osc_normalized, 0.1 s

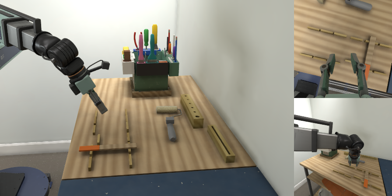R 568 -363 119, 45 10 -89, 28 -96 3, 41. Base. Camera 644 -1293 560, 8 91 -41, 100 -9 0

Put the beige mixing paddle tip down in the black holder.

[-0.029, -0.140, -0.068, 0.003, -0.013, -0.087, 0.14, 0.000, 0.000, 0.000]
